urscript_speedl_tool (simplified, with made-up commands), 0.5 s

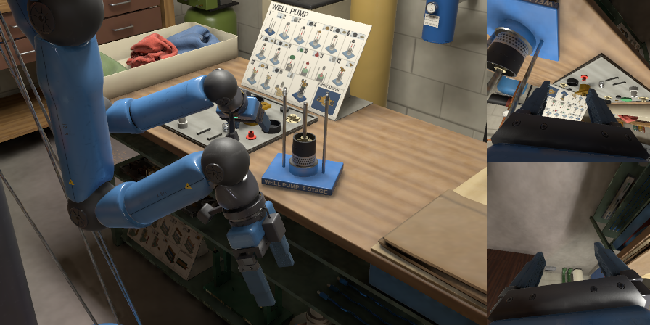R 39 660 783, 34 93 -13, 35 0 94, 94. L 6 657 1374, 30 71 64, -93 6 37, 70. Base. Camera 794, -1 49 87, 100 2 0

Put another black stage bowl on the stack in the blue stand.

right: speedl(in_tool([0.000, 0.000, 0.000, 0.00, 0.00, 0.00]), a=5)
right: rq_move(0)
left: speedl(in_tool([-0.135, 0.036, 0.186, -0.19, 0.05, -0.14]), a=5)
left: rq_move(64)
set_base([0.000, 0.000, 0.000])
